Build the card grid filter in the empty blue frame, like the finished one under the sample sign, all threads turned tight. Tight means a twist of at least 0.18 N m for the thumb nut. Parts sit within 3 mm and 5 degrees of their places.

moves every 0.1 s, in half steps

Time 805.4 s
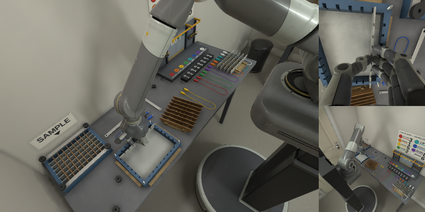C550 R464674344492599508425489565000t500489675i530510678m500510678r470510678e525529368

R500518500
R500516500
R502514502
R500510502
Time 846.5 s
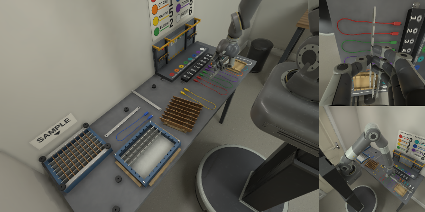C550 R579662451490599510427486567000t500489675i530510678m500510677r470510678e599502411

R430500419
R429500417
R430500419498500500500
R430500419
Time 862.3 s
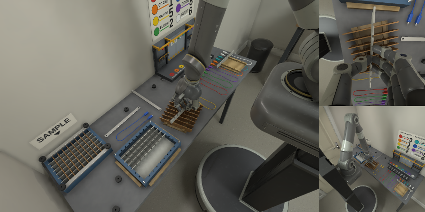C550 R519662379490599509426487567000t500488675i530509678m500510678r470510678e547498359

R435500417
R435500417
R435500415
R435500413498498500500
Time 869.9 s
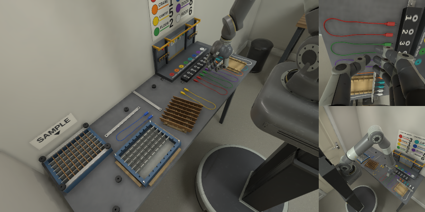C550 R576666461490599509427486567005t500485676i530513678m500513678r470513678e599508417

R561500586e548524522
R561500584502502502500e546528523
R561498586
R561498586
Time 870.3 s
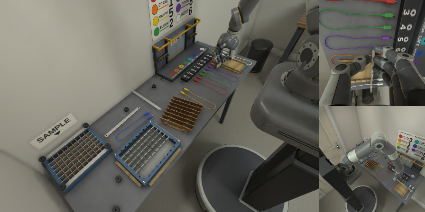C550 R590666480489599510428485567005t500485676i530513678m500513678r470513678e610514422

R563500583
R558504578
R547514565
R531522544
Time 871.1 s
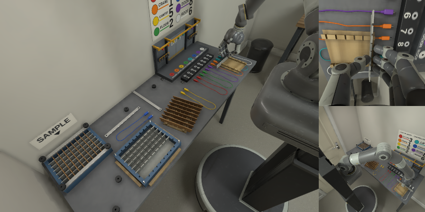C550 R604672500489599510428485568005t500485676i530513678m500513678r470513678e619528430

R500500500
hold
R500502500
R500508500
R500516500500502502500
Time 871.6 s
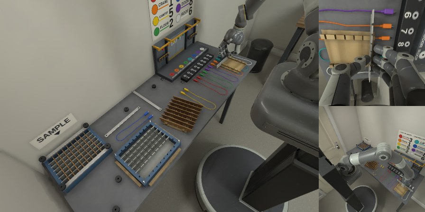C550 R604673500489599510428485568005t500485676i530513678m500513678r470513678e619528430

R500522498
R500522498502500500500
R500518500
R500510500
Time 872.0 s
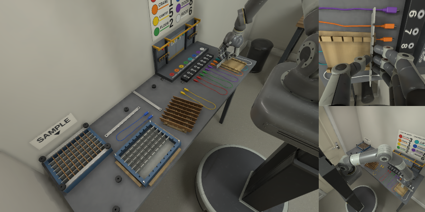C550 R604678500489599511428484568005t500485676i530513678m500513678r470513678e619532431

R500504500
hold
hold
Rt500504500i500495500m500495500r500496500
hold
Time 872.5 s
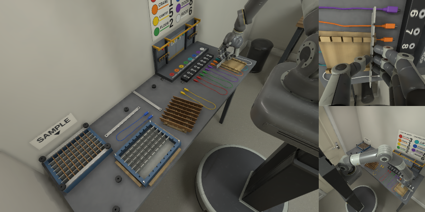C550 R604678500489599511428484568004t500485676i530513678m500513678r470513678e619532432

Rt500505500i500495500m500494500r500496500
Rt500499500i500499500m500499500r500496500
Rt500504498i500498499m500497498r500499499
Rt500510495i500495497m500495497r500496498
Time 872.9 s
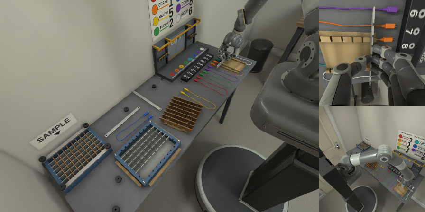C550 R604678500489599511428484568000t500486676i530510678m500510679r470510678e619532432

Rt500515493i500493497m500492497r500495497
Rm500493497
R500496500
R500486500r500494498
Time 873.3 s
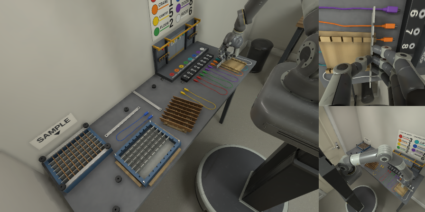C550 R604678500489599511428484568000t500488675i530509678m500509678r470510677e619532432

R500474500
R500460500
R500454500
R500464498
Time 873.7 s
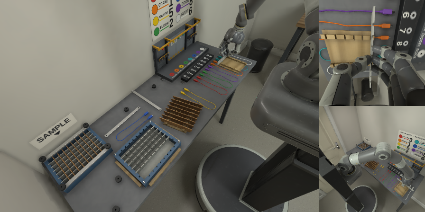C550 R604670500489599512428484568000t500488675i530509678m500509678r470510678e619526429

R500478498
hold
hold
hold
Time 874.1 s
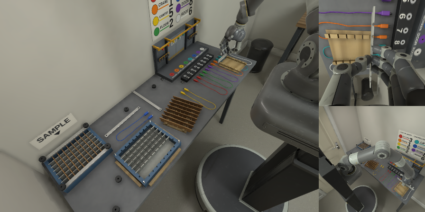C550 R604667500489599511428484568000t500488675i530509678m500509678r470510678e619524428

hold
R500486500
R496476496
R480474471
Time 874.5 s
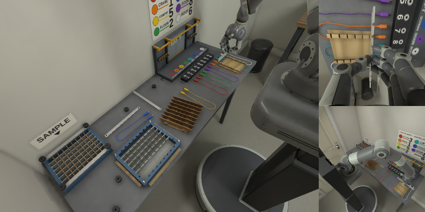C550 R603664499489599511428484568000t500488675i530509678m500509678r470510678e619522427

R461480443
R448488424
R441496414498500498500
R439500410
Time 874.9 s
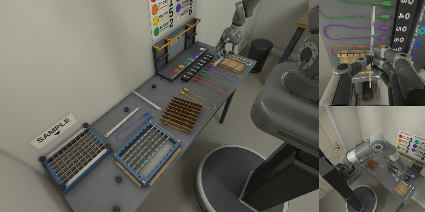C550 R591662481489599511428485568000t500488675i530509678m500509678r470510678e612512421

R437500411
R439500410498498500500
R441500410
R439500410
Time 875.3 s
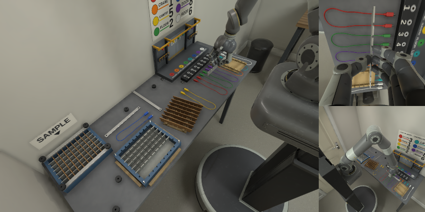C550 R578662461489599511428485568000t500488675i530509678m500509678r470510678e602505414

R437500411
R439500408498500498500
R439500410
R439500410
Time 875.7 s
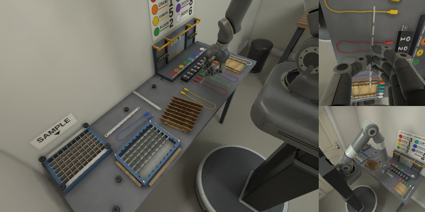C550 R564662441490599510428486568000t500488675i530509678m500509678r470510678e589500407

R439500410498498500500
R439500410
R439500410
R439500410
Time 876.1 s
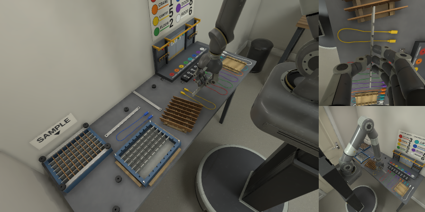C550 R550662420490599510427486567000t500488675i530509678m500509678r470510678e575498397

R439500410
R439500410
R439500410498498498500
R437500411
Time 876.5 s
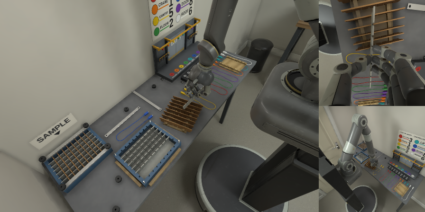C550 R536662400491599509427487567000t500488675i530509678m500509678r470510678e560497383

R439500412
R441500412
R441500414
R441500414
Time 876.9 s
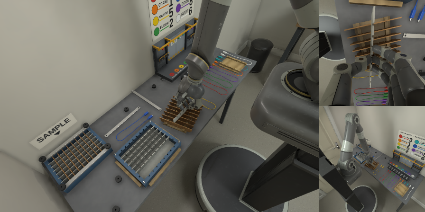C550 R523662380491599509427487567000t500488675i530509678m500509678r470510678e550497364

R441500414
R441500412500498500500
R439500410
R439500410
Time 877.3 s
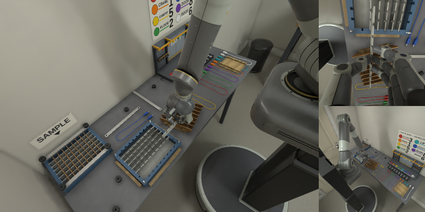C550 R509662360491599509426488566000t500488675i530509678m500509678r470510678e544499342

R439498410
R439500410
R439500410
R439500410
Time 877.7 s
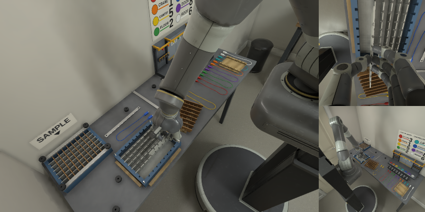C550 R496662340491599509426488566000t500488675i530509678m500509678r470510678e543504321

R439500412498498500500
R450514428
R464532449
R480536471
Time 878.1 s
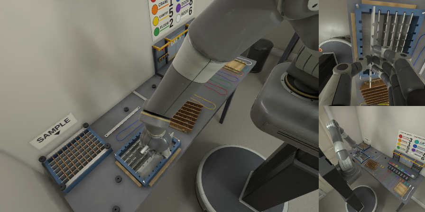C550 R486667325492599508426488566000t500488675i530509678m500509678r470510678e541512308

R493530490
R500518502
hold
hold
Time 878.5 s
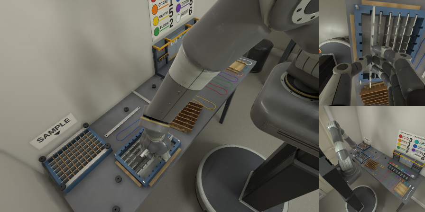C550 R485670325491599508426488566000t500488675i530509678m500509678r470510678e538515308

hold
hold
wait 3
R502504500
R504510500502500498500
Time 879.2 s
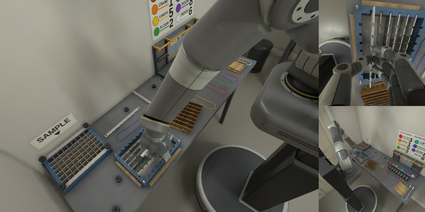C550 R486670325491599508426488566000t500488675i530509678m500509678r470510678e538515308

R502516500
R500518500
R500518500
R500514500
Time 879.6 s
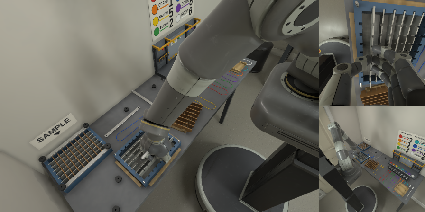C550 R486674325492599508426489566000t500488675i530509678m500509678r470510678e536518307

R500514502
R500512502
R502506500
R502502500
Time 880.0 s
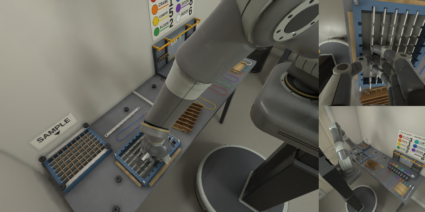C550 R486676325492599509425488566000t500488675i530509678m500509678r470510677e535520307

hold
hold
Rt500506498i500496499m500496499r500497499
Rt500499500i500499500m500499500r500499500
Rt500498500i500501500m500502500r500502500
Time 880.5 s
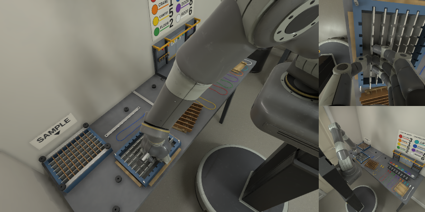C550 R486677325492599509425488566000t500487676i530510678m500510678r470510678e535520307

Rt500497500i500503500m500503500r500503500
Rt500497500i500504500m500504500r500504500
Rt500496500i500504500m500504500r500504500
Rt500495500
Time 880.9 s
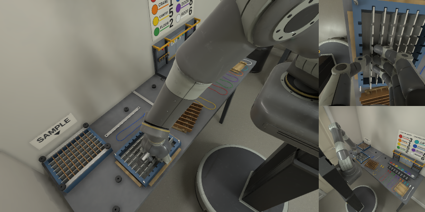C550 R486677325492599509426488566004t500486675i530513678m500513678r470514678e535520307

hold
Rt500495501i500502500
Rt500494501i500502500m500501500
Ri500503500
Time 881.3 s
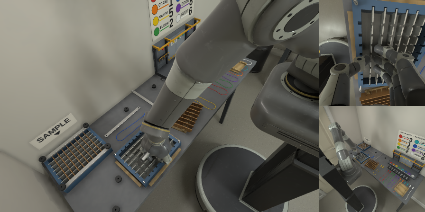C550 R486676325492599508426488566006t500484674i530514678m500514678r470515678e535520308

Rt500494502
hold
Rt500494502m500502500
hold
Rt500494503i500503501
R502496500
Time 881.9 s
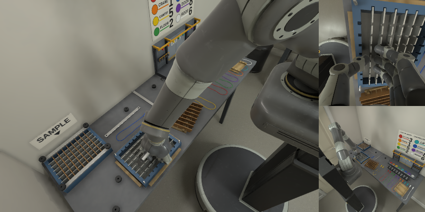C550 R486676325492599508426488566009t500483675i530515677m500515678r470515678e535520308

R502488500
R500474500t500495502m500500501
R500460500t500499500i500499500
R500460500t500503499i500499500m500501500r500501500
